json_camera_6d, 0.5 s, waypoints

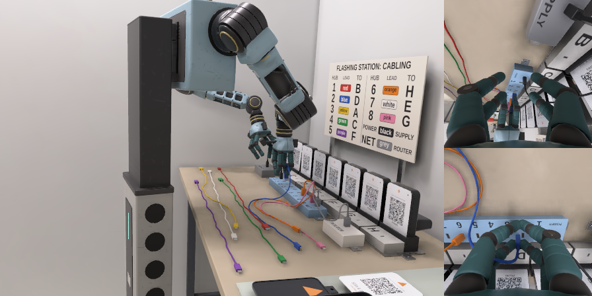R 222 88 1387, -3 98 18, -19 -18 96, 0, tips 19 -2 131, 19 7 133, -19 9 131, -19 -9 131. L 178 25 1537, 19 94 -28, 89 -5 44, 39, tips 18 28 131, 19 -28 131, -19 -27 131, -19 27 131. Base. Camera 407, 3 -98 -18
{"right": {"position": [0.222, 0.088, 1.387], "rotation": [-0.981, 0.006, -0.196, -0.194, -0.183, 0.964], "gripper": 0.000, "thumb": [0.019, -0.002, 0.131], "index": [0.019, 0.007, 0.133], "middle": [-0.019, 0.009, 0.131], "ring": [-0.019, -0.009, 0.131]}, "left": {"position": [0.178, 0.025, 1.537], "rotation": [-0.405, 0.338, 0.850, 0.894, -0.048, 0.445], "gripper": 0.039, "thumb": [0.018, 0.028, 0.131], "index": [0.019, -0.028, 0.131], "middle": [-0.019, -0.027, 0.131], "ring": [-0.019, 0.027, 0.131]}, "base": [0.000, 0.000, 0.000]}

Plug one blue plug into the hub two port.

{"right": {"position": [0.226, 0.090, 1.393], "rotation": [-0.980, -0.003, -0.198, -0.194, -0.187, 0.963], "gripper": 0.000, "thumb": [0.019, 0.027, 0.110], "index": [0.019, -0.034, 0.098], "middle": [-0.019, -0.029, 0.102], "ring": [-0.019, 0.028, 0.102]}, "left": {"position": [0.178, 0.025, 1.537], "rotation": [-0.405, 0.338, 0.850, 0.894, -0.047, 0.445], "gripper": 0.039, "thumb": [0.018, 0.028, 0.131], "index": [0.019, -0.028, 0.131], "middle": [-0.019, -0.027, 0.131], "ring": [-0.019, 0.027, 0.131]}, "base": [0.000, 0.000, 0.000]}
